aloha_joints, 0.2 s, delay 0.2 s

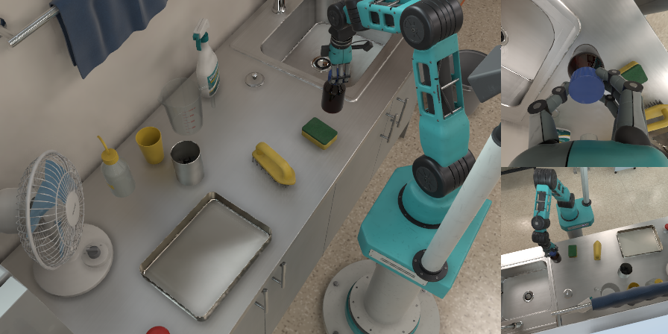R joints 23 21 106 0 53 -156, 422 -173 139, 1 0 -100, -68 74 0, 40, tips 0 -25 121, 19 21 122, 0 30 123, -19 21 122. Camera -22 871 1251, 35 -46 -82, -83 -56 -3
[0.409, 0.361, 1.849, -0.005, 0.927, -2.718, 0.37, 0.000, -0.025, 0.121, 0.019, 0.021, 0.122, 0.000, 0.030, 0.123, -0.019, 0.021, 0.122]

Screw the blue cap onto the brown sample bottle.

[0.412, 0.369, 1.866, -0.002, 0.903, -1.988, 0.24, 0.000, 0.008, 0.105, 0.019, 0.005, 0.117, 0.000, 0.008, 0.118, -0.019, 0.005, 0.117]
